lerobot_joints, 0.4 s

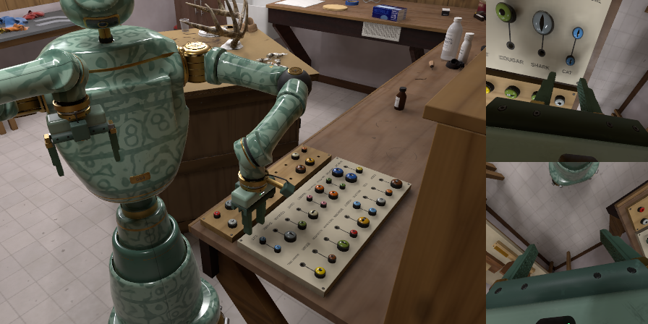R joints 115 38 -85 127 -105 115 -128, 325 -127 236, 0 0 -100, 0 100 0, 110. L joints 91 40 -97 96 -123 97 51, 490 199 45, 0 0 -100, 40 -92 0, 39. Torso joints 380. Base. Camera 1139 -138 699, -76 36 -54, 45 89 -3
{"right_j1.pos": 115.2, "right_j2.pos": 38.5, "right_j3.pos": -85.1, "right_j4.pos": 127.0, "right_j5.pos": -105.2, "right_j6.pos": 115.4, "right_j7.pos": -128.4, "right_grip.pos": 100, "left_j1.pos": 91.4, "left_j2.pos": 40.2, "left_j3.pos": -96.9, "left_j4.pos": 96.4, "left_j5.pos": -123.3, "left_j6.pos": 97.1, "left_j7.pos": 50.6, "left_grip.pos": 36, "t1.pos": 379.8, "forward.pos": 0.0, "left.pos": 0.0, "turn_left.pos": 0.0}

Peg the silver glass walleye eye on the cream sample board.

{"right_j1.pos": 115.2, "right_j2.pos": 38.4, "right_j3.pos": -85.2, "right_j4.pos": 126.9, "right_j5.pos": -105.2, "right_j6.pos": 115.4, "right_j7.pos": -128.4, "right_grip.pos": 100, "left_j1.pos": 88.8, "left_j2.pos": 42.1, "left_j3.pos": -96.9, "left_j4.pos": 110.4, "left_j5.pos": -127.8, "left_j6.pos": 97.3, "left_j7.pos": 63.4, "left_grip.pos": 36, "t1.pos": 379.8, "forward.pos": 0.1, "left.pos": -0.1, "turn_left.pos": 0.0}
